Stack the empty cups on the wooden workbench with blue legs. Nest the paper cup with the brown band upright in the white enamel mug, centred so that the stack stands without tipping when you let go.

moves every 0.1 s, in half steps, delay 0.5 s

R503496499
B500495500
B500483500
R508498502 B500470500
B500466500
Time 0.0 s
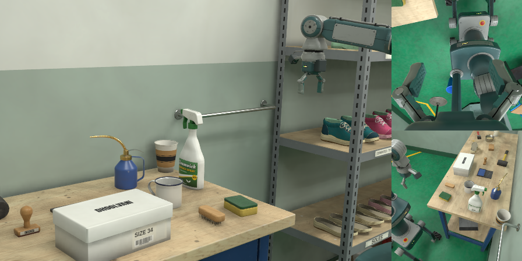C512 R592549635500600500585500553070

B500476500
B502492501
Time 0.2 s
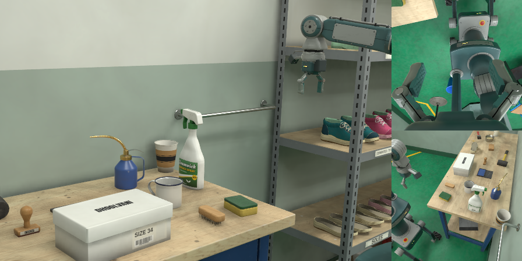C512 R592548635500600501584500553070

B507502501
B515505502
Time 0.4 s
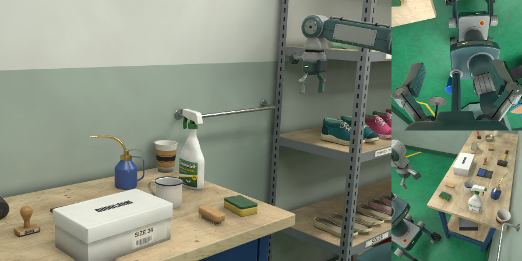C512 R598549639500600501584500554070

B525502504
B533499505
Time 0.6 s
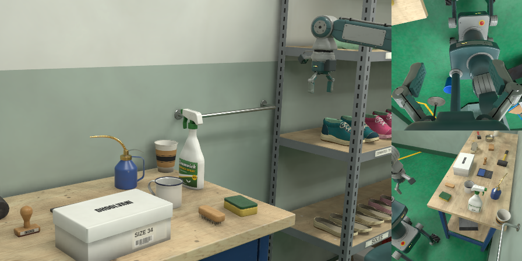C512 R605548643499600500585501553070

B540498506
B546498508
